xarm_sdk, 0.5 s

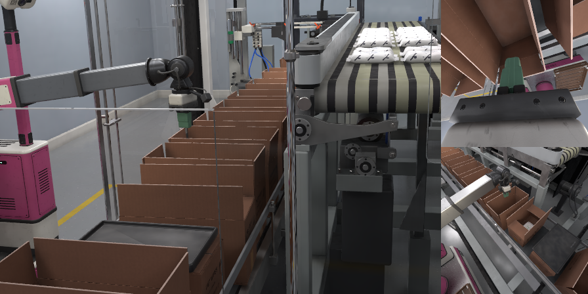R -86 966 397, 0 0 -100, 97 -23 0, 0. Camera 1657 1578 801, -93 -26 -26, -26 96 -5
arm.set_servo_cartesian([-85.7, 966.2, 397.4, -179.7, -0.1, 76.9])
arm.set_gripper_position(0)

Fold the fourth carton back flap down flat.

arm.set_servo_cartesian([5.4, 1015.9, 360.1, -179.9, -0.2, 94.1])
arm.set_gripper_position(3)
